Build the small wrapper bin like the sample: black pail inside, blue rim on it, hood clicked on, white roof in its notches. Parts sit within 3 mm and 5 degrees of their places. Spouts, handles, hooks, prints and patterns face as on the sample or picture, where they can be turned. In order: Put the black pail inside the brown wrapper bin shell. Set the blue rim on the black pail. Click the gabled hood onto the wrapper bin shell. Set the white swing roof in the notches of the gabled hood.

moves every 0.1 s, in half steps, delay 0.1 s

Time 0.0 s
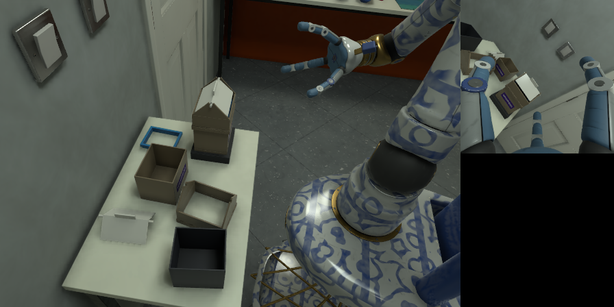C547 R549587400404507472471467590142t500418647i571541647m429541647e604521364

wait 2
Re480498505
Re469498506
Re470498504
Re474500505
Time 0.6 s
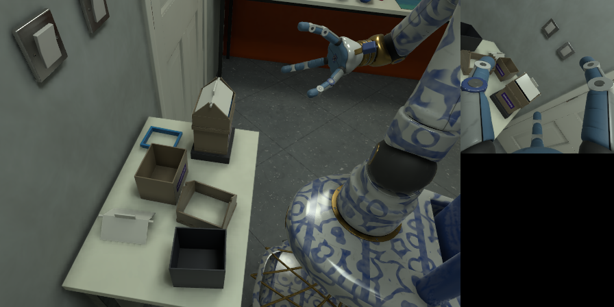C547 R549587400404507472471467590142t500418647i571541647m429541647e601521365

Re474500505
Re474500505
Re474500505
Re473502508
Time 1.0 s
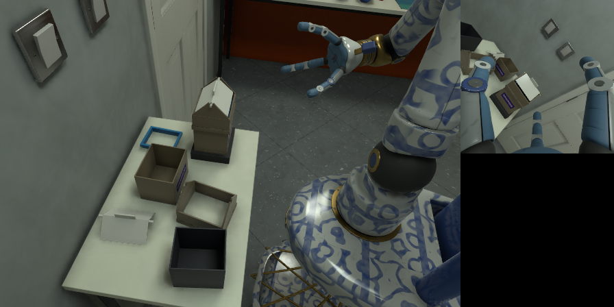C547 R549587400404507472471467590142t500418647i571541647m429541647e595521365

Re471502508
Re471502508
Re469504508
Re463506509
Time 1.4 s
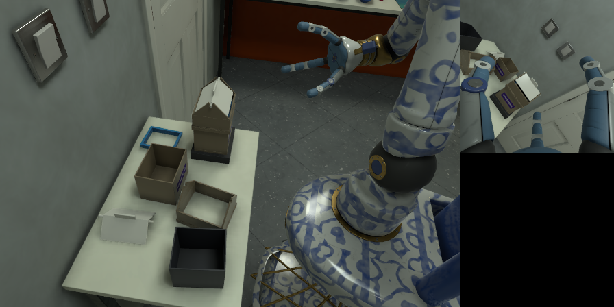C547 R549587400404507472472467590142t500418647i571541647m429541647e589521367

Re459508512
R489494493502500498500t500506500i495497500m505497500
R471484482503502494500t500512500i490494500m510494500
R451476464506504485500t500511500i490494500m510494500
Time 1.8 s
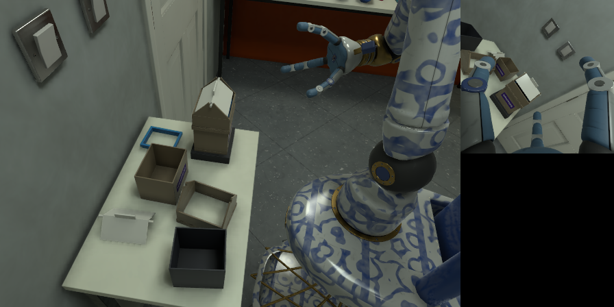C547 R548586400404508472471467590142t500420647i569540647m431540647e583522367

R431470449507506475500t500503501i497498501m503498501
R421472434510506468500t500511502i484491503m516491503
R422478426512508466500t500499499i498499499m502499499
R427490423513510464500t500499498
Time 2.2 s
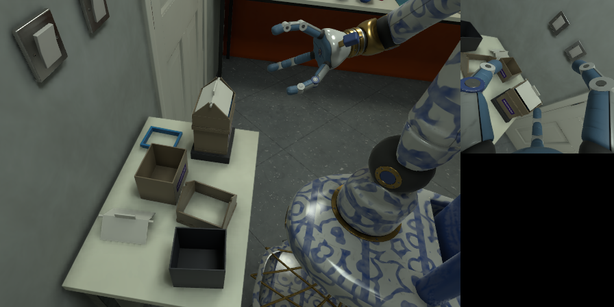C547 R534582389406525475468467589120t500431648i559534648m441534648e600517340

R433500420513510464500t500501499i499500499m501500499
R439510417513510464500t500501500i503502499m497502499
R442520415513510464500
R444528411513510464500
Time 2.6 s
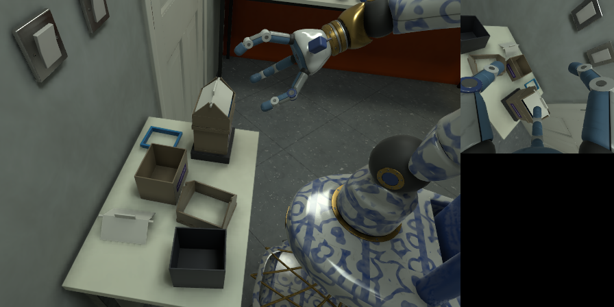C547 R519583373415551485465468588114t500433647i555532647m445532647e617523320

R445536408511508464500e501508474
R449544408512508466500e494500499
R454548409510506468500e483490512
R456552409507504477500e472488514
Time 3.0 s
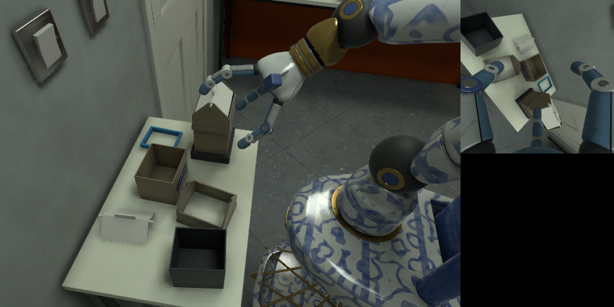C547 R508591354431573496462469587119t500432647i558534647m441534647e618525314

R460558409504502487500e468486516
R464562410
R468566413500500498500
R473570415
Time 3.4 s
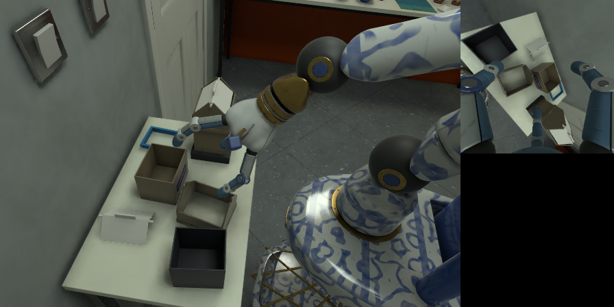C547 R500603335440580501461470587119t500432647i559534647m441534647e611522317

R475574417
R480570426
R484564438
R490552455
